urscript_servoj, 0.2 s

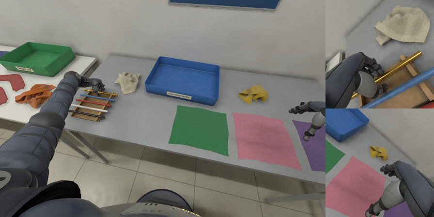R joints 89 94 -93 118 -111 55 -147, 463 -440 232, 0 0 -100, 100 -5 0, 96, tips 15 -12 123, 21 106 124, 4 106 125, -13 107 122, -28 104 102. L joints 46 38 -18 36 57 -50 -31, 660 524 30, 0 0 -100, -100 5 0, 25, tips 15 -27 124, 21 -67 126, 4 -67 126, -12 -67 121, -28 -69 109. Torso joints 795. Base. Head 10 52. Camera 124 13 649, 60 11 -79, 17 -98 0
servoj([1.5614, 1.6426, -1.6186, 2.0553, -1.9317, 0.9557, -2.5666]) # right
rq_move(0) # right
set_thumb([0.015, -0.012, 0.123]) # right
set_index([0.021, 0.106, 0.124]) # right
set_middle([0.004, 0.106, 0.125]) # right
set_ring([-0.013, 0.107, 0.122]) # right
set_little([-0.028, 0.104, 0.102]) # right
servoj([0.8092, 0.6605, -0.3133, 0.6256, 1.0017, -0.8781, -0.5468]) # left
rq_move(189) # left
set_thumb([0.015, -0.027, 0.124]) # left
set_index([0.021, -0.067, 0.126]) # left
set_middle([0.004, -0.067, 0.126]) # left
set_ring([-0.012, -0.067, 0.121]) # left
set_little([-0.028, -0.069, 0.109]) # left
set_torso([0.795])
set_base([0.000, 0.000, 0.0000])
set_head([0.1753, 0.9092])

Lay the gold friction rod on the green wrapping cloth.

servoj([0.8052, 0.6606, -0.3137, 0.6327, 0.9997, -0.8767, -0.5411]) # left
rq_move(190) # left
set_thumb([0.015, -0.027, 0.125]) # left
set_ring([-0.012, -0.067, 0.122]) # left
set_base([0.000, 0.000, -0.0002])
set_head([0.1768, 0.9088])
